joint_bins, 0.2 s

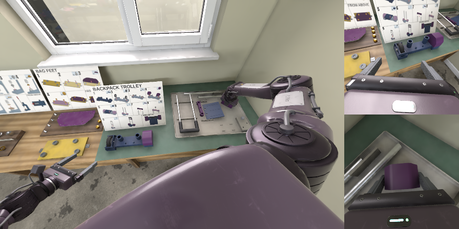R joints 60 73 -104 59 -31 -18 -28, 423 -730 28, 20 -54 -82, -94 -34 0, 88. L joints 28 88 -71 115 -3 11 -122, 449 253 142, 55 -61 -57, -74 -67 0, 110. Torso joints 759. Base. Head -30 54. Camera 117 -38 711, 51 -29 -81, -50 -87 0

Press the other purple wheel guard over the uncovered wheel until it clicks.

137 138 132 142 118 123 122 181 128 128 128 128 128 128 128 255 128 128 128 128 128 128
